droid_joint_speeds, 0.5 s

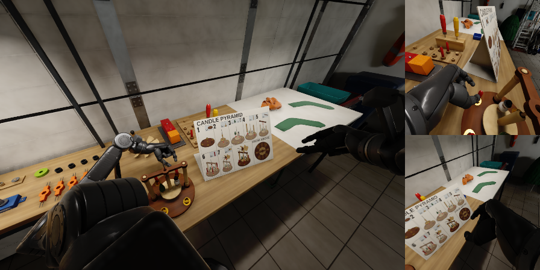R joints 72 22 -50 114 52 -84 89, 460 48 335, 1 64 -77, 100 -1 0, 21, tips 15 21 124, 15 72 126, 6 44 75, -10 40 66, -21 39 59. L joints -38 36 56 111 98 -73 -1, 250 452 104, 13 -67 -73, -98 -19 0, 13, tips 15 -26 125, 15 -65 126, 7 -43 66, -10 -40 59, -22 -41 53. Torso joints 342. Base. Head 44 39. Camera 57 62 605, 55 54 -64, 70 -72 -1

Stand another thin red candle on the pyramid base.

[0.00, 0.00, 0.00, 0.00, 0.00, 0.00, 0.00, 0.77, 0.000, 0.000, 0.000, 0.000, 0.000, 0.000, 0.000, 0.000, 0.000, 0.000, 0.000, 0.000, 0.000, 0.000, 0.000, 0.24, 0.48, -0.11, -0.32, -0.01, 0.13, 0.33, 0.81, 0.000, 0.000, 0.000, 0.000, -0.002, 0.000, -0.002, -0.001, 0.006, 0.000, 0.000, 0.006, 0.000, 0.002, 0.008, -0.001, 0.000, 0.000, 0.000, 0.00, 0.00]
